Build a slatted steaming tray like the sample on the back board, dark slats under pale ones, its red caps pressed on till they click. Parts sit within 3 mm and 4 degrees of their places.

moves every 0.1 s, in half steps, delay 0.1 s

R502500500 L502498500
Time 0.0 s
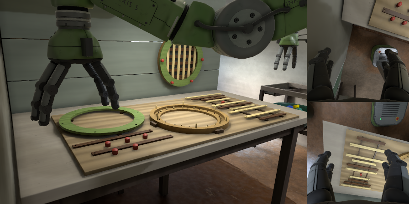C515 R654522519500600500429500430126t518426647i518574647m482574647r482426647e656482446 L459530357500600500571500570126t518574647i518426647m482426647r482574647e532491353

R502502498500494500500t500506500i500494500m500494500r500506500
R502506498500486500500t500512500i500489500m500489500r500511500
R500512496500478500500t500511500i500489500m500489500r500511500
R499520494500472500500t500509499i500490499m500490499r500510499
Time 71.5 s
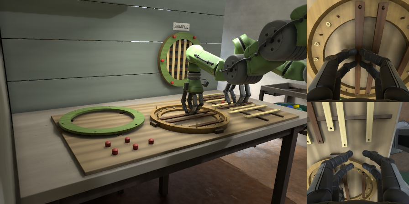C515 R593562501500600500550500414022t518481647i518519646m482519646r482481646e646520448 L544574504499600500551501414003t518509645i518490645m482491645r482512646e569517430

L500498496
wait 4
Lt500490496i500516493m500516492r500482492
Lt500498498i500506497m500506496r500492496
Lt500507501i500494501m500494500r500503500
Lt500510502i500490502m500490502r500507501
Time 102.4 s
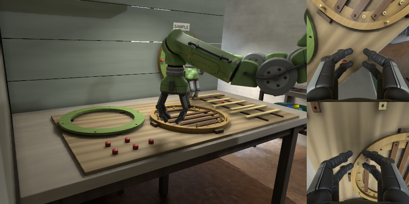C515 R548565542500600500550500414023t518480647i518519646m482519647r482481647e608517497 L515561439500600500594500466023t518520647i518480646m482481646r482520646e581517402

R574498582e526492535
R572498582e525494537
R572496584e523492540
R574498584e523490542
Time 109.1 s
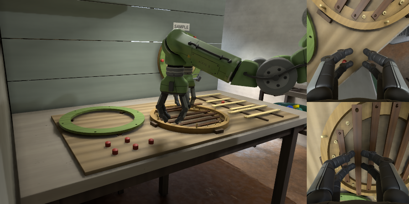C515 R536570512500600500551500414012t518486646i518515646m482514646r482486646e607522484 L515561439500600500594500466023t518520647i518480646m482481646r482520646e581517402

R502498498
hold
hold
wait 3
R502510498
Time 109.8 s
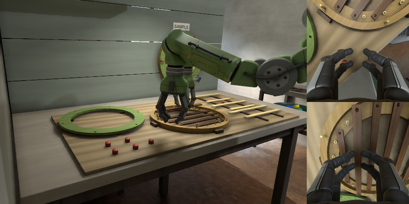C515 R536570512500600500551500414012t518486646i518515646m482514646r482486646e607522484 L515561439500600500594500466023t518520647i518480646m482481646r482520646e581517402

R502520498502498500500
R502516498
R502510498
R502506498
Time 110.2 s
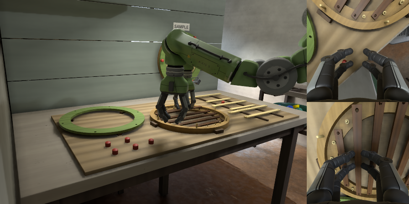C515 R536573512500600501552500414012t518486646i518515646m482514646r482486646e607524484 L515561439500600500594500466023t518520647i518480646m482481646r482520646e581517402

R502508498
R502508500
R502508500
R502504498
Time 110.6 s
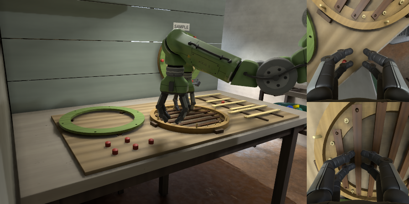C515 R536576512500600501552500414012t518487646i518515646m482514646r482486646e607525484 L515561439500600500594500466023t518520647i518480646m482481646r482520646e581517402

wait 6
Rt500508497i500488496m500487495r500512495
Rt500501500i500499500m500499500r500501500
Rt500499500i500501500m500501500r500499500
Rt500499500i500501500m500502500r500499500
Rt500498500i500502500m500502500r500499500
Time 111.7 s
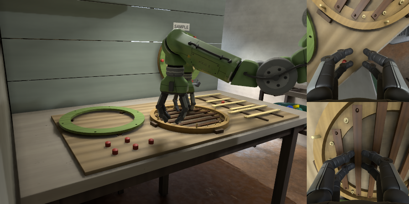C515 R536576512500600501552501414016t518485647i518517646m482516647r482484646e607525484 L515561439500600500594500466023t518520647i518480646m482481646r482520646e581517402

Rr500499500
Rt500498499i500501499
Rt500499499i500500499
Rt500499500i500501500m500501500r500498500
Rt500499501
R502488498t500499501i500501501m500501500r500498500
R502474498e494480503 Le496498500
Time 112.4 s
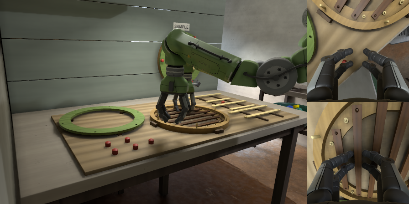C515 R536576512500600501552500414021t518482646i518518646m482518647r482482647e607525484 L515561439500600500594500466023t518520647i518480646m482481646r482520646e581517402

R508458501t500499500
R517448504
R538454514
R566474528
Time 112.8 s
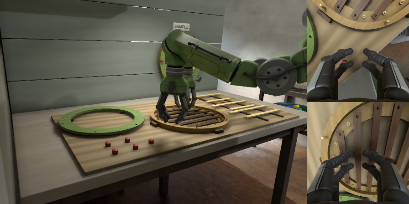C515 R537569512500600501552501414022t518481647i518519646m482519647r482481647e608521484 L515561439500600500594500466023t518520647i518480646m482481646r482520646e581517402

R590490542
R599498551
R601500555
R601500555
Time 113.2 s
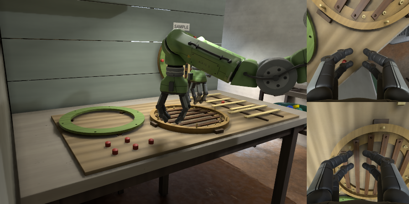C515 R554565521499600501552501414022t518481647i518519646m482519647r482481647e620522484 L515561439500600500594500466023t518520647i518480646m482481646r482520646e581517402

R603500552500502498500
R605500550
R606500546
R608498542
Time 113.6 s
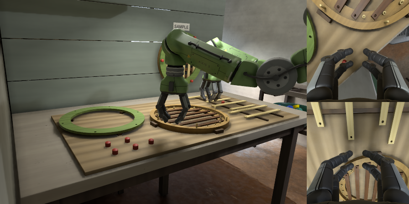C515 R575565532499600500551501414022t518481647i518519646m482519647r482481647e632523483 L515561439500600500594500466023t518520647i518480646m482481646r482520646e581517402

R610500531
R613500521
R616500508e541508469
R616500494e538512461
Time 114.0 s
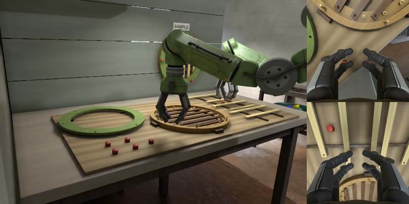C515 R597565540499600500551501414022t518481647i518519646m482519647r482481647e642522479 L515561439500600500594500466023t518520647i518480646m482481646r482520646e581517402

R613500481e537508451
R605500469e530508446 Le498496500
R587504468e522508451
R559512473
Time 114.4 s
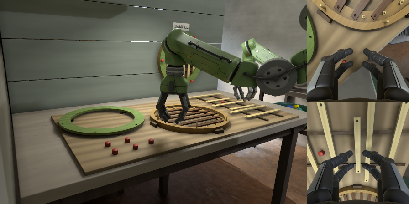C515 R621565537499600501551501414022t518481647i518519646m482519647r482481647e650525469 L515561439500600500594500466023t518520647i518480646m482481646r482520646e581518403

R532520484498500498500
R513526492
R504520498
hold
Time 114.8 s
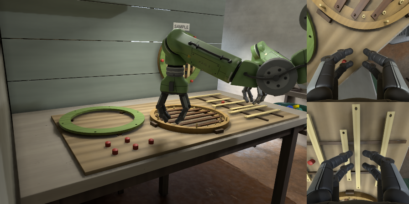C515 R629569534500600500551500414022t518481647i518519646m482519647r482481647e652527463 L515561439500600500594500466023t518520647i518480646m482481646r482520646e581518403

R502500498
hold
hold
hold
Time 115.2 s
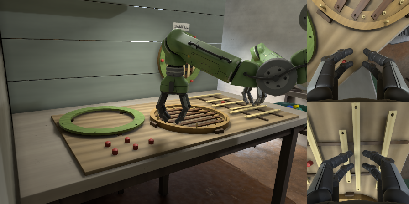C515 R629570534500600500551500414022t518481647i518519646m482519647r482481647e652527463 L515561439500600500594500466023t518520647i518480646m482481646r482520646e581518403

hold
hold
R502514498
R502526498
R502524500502502500500
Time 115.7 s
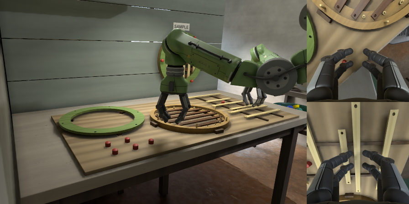C515 R629573534500600500551499414022t518481647i518519646m482519647r482481647e652529463 L515561439500600500594500466023t518520647i518480646m482481646r482520646e581518403

R502516500
R502510498
R502506498
hold
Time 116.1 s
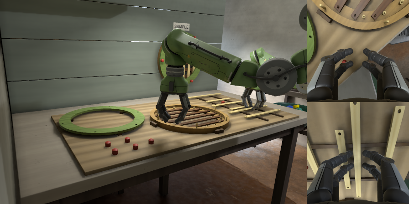C515 R629576534500600500550500413022t518481647i518519646m482519647r482481647e652531462 L515561439500600500594500466023t518520647i518480646m482481646r482520646e581518403

hold
Rt500503500i500498500m500497500r500502500
Rt500505500i500495500m500495500r500504500
Rt500505500m500495500r500505500
Rt500505500i500495500m500495500r500505500
Rt500503499i500496499m500495499r500504499
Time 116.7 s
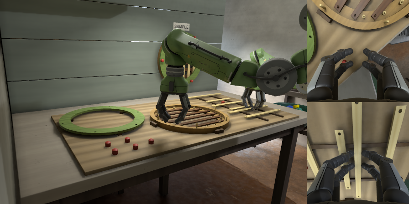C515 R629576534500600500550500414016t518485647i518516647m482516647r482484647e652531462 L515561439500600500594500466023t518520647i518480646m482481646r482520646e581518403

Rt500509496i500487495m500486494r500513495
Rt500515493i500478490m500478489r500521490
Rt500517492i500476488m500475487r500524488
R502496498
R502488496t500510496i500483492m500482492r500518492
R500472498t500511495i500482491m500481491r500519491
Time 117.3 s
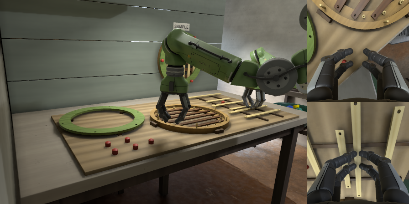C515 R629575534500600501550501413003t518491644i518510645m482510645r482488645e652531463 L515561439500600500594500466023t518520647i518480646m482481646r482520646e581518403

R494452503500506500500i500481490m500480490r500521490 L502498498
R483444508500516500500t500512494i500481490m500480490
R458456519500526500500
R431472530500534502500
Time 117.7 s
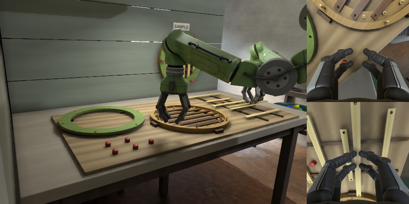C515 R627567535500600501546500411003t518491645i518510645m482510645r482488646e652526465 L515561439500600500594500466023t518520647i518480646m482481646r482520646e581518402

R411486533500538502500
R403496528500538500500e461496559
R397498512500538500500e459490549
R397498496500538502500e458492537
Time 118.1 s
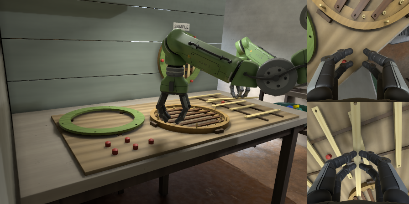C515 R609564541501600500521500402003t518491645i518510645m482510645r482488646e645525477 L515561439500600500594500466023t518520647i518480646m482481646r482520646e581517402

R399498478502540504500e460494523
R403498463502540502500e463496512
R409498446500538502500e468496502
R416498435500538502500e471500493
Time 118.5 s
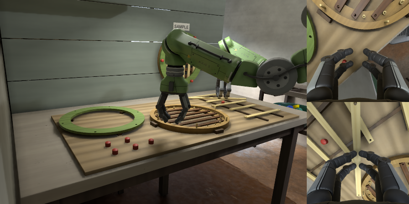C515 R587564538501600500492500400003t518491645i518510645m482510645r482488646e637523483 L515561439500600500594500466023t518520647i518480646m482481646r482520646e581517402

R425498424500538502500e476500487
R430498418500538502500e478502484
R436498415500538502500e478502484
R437500413498538502500e476502485
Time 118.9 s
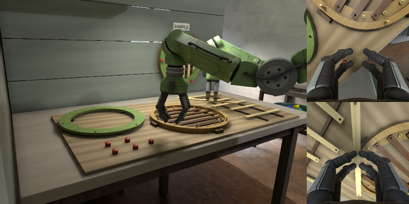C515 R571563523501600501465501406003t518491645i518510645m482510645r482488646e631523480 L515561439500600500594500466023t518520647i518480646m482481646r482520646e581517402

R437498413498538502500e472498485
R435498413500538502500e468498486
R434498415500538502500e458506487 Le498496500
R432498419498538502500e452502488
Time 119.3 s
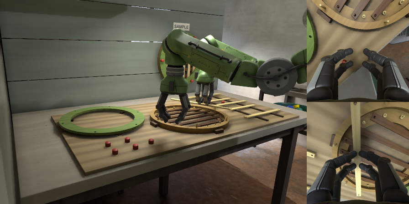C515 R557564504501600501440501420003t518491645i518510645m482510645r482488646e626522477 L515561439500600500594500466023t518520647i518480646m482481646r482520646e581517402

R429498430498540502500e446494490
R433500441498538502500e443498491 Le498498500
R451508461500530502500
R473516479500522502500
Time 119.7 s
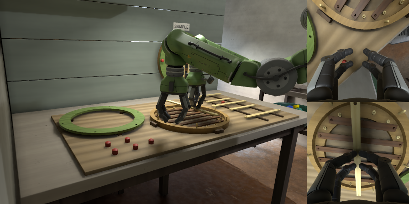C515 R542564489501600500420501440003t518491645i518510645m482510645r482488646e615522474 L515561439500600500594500466023t518520647i518480646m482481646r482520646e581517402

R491522491498512502500
R498520498
R502512500
hold
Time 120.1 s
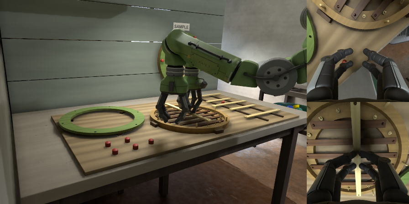C515 R538568486500600500414500449003t518491645i518510645m482510645r482488646e612525474 L515561439500600500594500466023t518520647i518480646m482481646r482520646e581517402

R502498500
hold
hold
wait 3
R502502498502502500500
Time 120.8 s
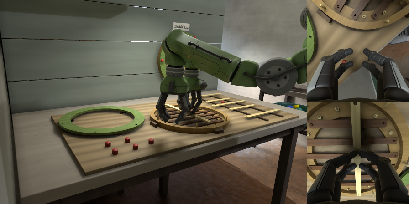C515 R538569486500600500414500448003t518491645i518510645m482510645r482488646e612525474 L515561439500600500594500466023t518520647i518480646m482481646r482520646e581517402

R500504498
R500506498500502498500
R502506498
R502506500500500500500
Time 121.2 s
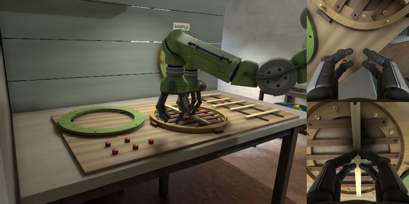C515 R538570486501600500414501450003t518491645i518510645m482510645r482488646e611526474 L515561439500600500594500466023t518520647i518480646m482481646r482520646e581517402

R502508500
R502508498
R504508498
hold
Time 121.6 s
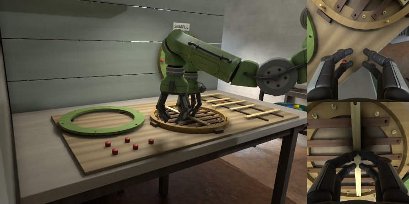C515 R538572486501600500414501449003t518491645i518510645m482510645r482488646e611527474 L515561439500600500594500466023t518520647i518480646m482481646r482520646e581517402

hold
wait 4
R502500498t500510495i500483492m500482491r500519491
Rt500502498i500493497m500493496r500509496
R502498498t500493501i500505501m500505501r500497500
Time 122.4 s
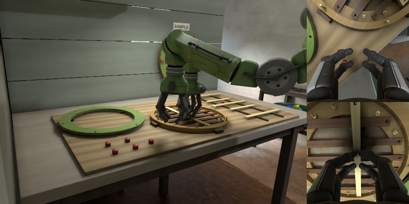C515 R538573486501600500414501449003t518491645i518510645m482510645r482488646e612527473 L515561439500600500594500466023t518520647i518480646m482481646r482520646e581517402

Rt500490502i500510502m500509502r500493501
Rt500490502i500511502m500511502r500492501
Rt500495501i500507501m500507501
Rt500499500i500502500m500503500r500497500
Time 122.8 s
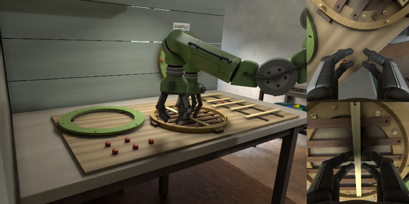C515 R538573486501600500414501449022t518481646i518518646m482518647r482482646e612527473 L515561439500600500594500466023t518520647i518480646m482481646r482520646e581517402

hold
R502490500
R502478500
R504468500500496500500 L504498496
R510464503500490500500r500501500
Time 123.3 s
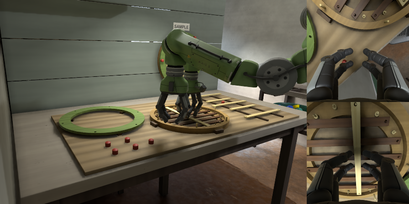C515 R538571487501600500414501449023t518481646i518519646m482520646r482480646e612526474 L515561439500600500594500466023t518520647i518480646m482481646r482520646e581517402

R526470515500482500500 L503498494
R546486531500470500500 L505498493
R562496547500464500500 L507498491
R572498560500462500500 L507498491
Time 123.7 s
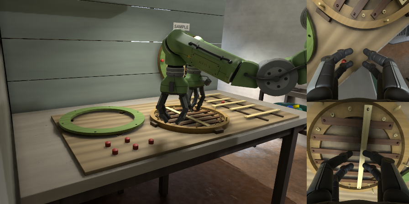C515 R543565490500600500421500438023t518481646i518519646m482520646r482481646e616524474 L515561438500600500594500466023t518520647i518480646m482481646r482520646e581518402

R574498568502460500500 L507498489
R573500572502460500500 L507498489
R569500574500462498500 L507498487
R567500573500462498500 L507498487
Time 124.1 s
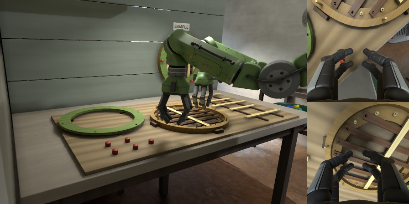C515 R558565505499600500442500418023t518481646i518519646m482520646r482481646e627523476 L516561437500600500594500466023t518520647i518480646m482481646r482520646e582519401

R569500572502460498500 L506498485
R571498572502460500500 L508498485
R573498572502462500500e523500509 L508498485
R576498568502462500500e521508510 L510498485
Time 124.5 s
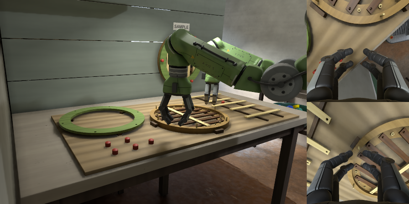C515 R572566521500600500468500405023t518481646i518519646m482520646r482481646e634521478 L517561434500600500594500466023t518520647i518480646m482481646r482520646e583521399

R580500561502462498500e521508508 L508498483
R581498557502460498500e521506504 L508498485
R588500548502460500500e524506499 L506500485e502504496
R593500539500462500500e526506495 L507498487e502510496
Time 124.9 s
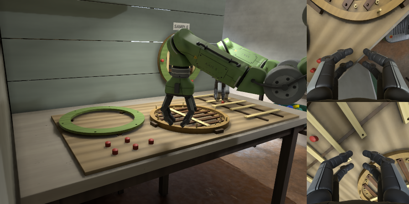C515 R588565535500600500496500400023t518481646i518519646m482520646r482481646e639522480 L519561431500600500594500466023t518520647i518480646m482481646r482520646e585523398

R596498529502462498500e527506489 L507498489
R599496519502460498500e526508483 L507498489
R595496507502460500500e525506477 L505498489
R590498497500460500500e523504473 L505500491
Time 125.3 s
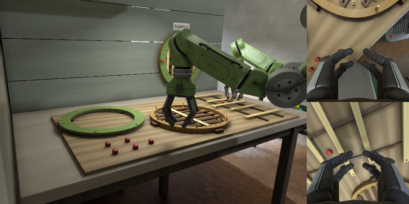C515 R608565542499600500524500403023t518481646i518519646m482520646r482481646e645524477 L520561429500600500594500466023t518520647i518480646m482481646r482520646e585524397

R572506494500466498500e517502476 L505498493
R544516495500474498500e510504483
R522522495500482498500 L504498496
R508524497 L502500496
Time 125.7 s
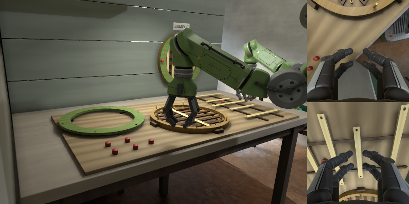C515 R623567542499600500547500412023t518481646i518519646m482520646r482481646e649525472 L520561428500600500594500466023t518520647i518480646m482481646r482520646e586525396

R502518498
hold
R502500498
hold
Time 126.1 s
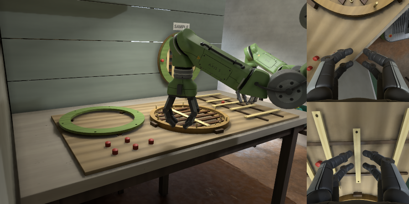C515 R624571542500600500550500414023t518481646i518519646m482520646r482481646e649527471 L520561428500600500594500466023t518520647i518480646m482481646r482520646e586525396

hold
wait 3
R502512500
R502524500
R502524500
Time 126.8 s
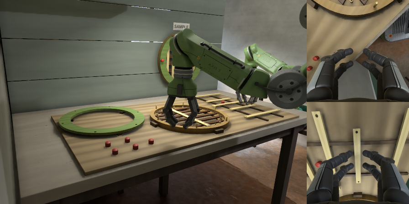C515 R624572542500600500550500413023t518481646i518519646m482520646r482481646e649527471 L520561428500600500594500466023t518520647i518480646m482481646r482520646e586525396

R502516500
R502510500
R502504498
hold
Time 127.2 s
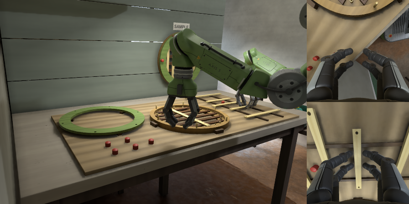C515 R624576542500600500550500413023t518481646i518519646m482520646r482481646e650529471 L520561428500600500594500466023t518520647i518480646m482481646r482520646e586525396

R502500498
hold
hold
Rt500502500i500498500m500498500r500502500
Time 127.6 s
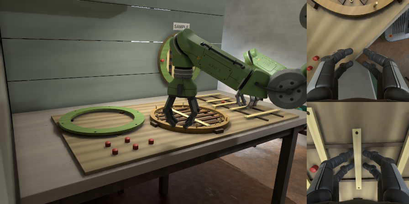C515 R624577542500600500550500413023t518481646i518519646m482520646r482481646e650530471 L520561428500600500594500466023t518520647i518480646m482481646r482520646e586525396

Rt500504500i500496500m500495500r500504500
Rt500504500i500496500
Rt500504500i500496500m500495500r500504500
Rt500499500i500499500m500499500r500501500
Rt500505498i500491497m500491497r500508497
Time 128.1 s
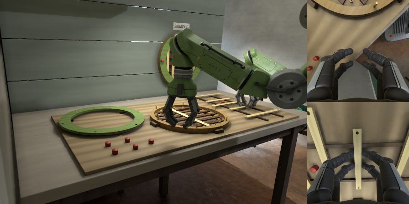C515 R624577542500600500550500413016t518484647i518516647m482516647r482484646e650530471 L520561428500600500594500466023t518520647i518480646m482481646r482520646e586525396

Rt500512495i500482492m500482492r500517492
Rt500517492i500477488m500476488r500524488
R500496498i500478490r500523489
R502482498t500516493
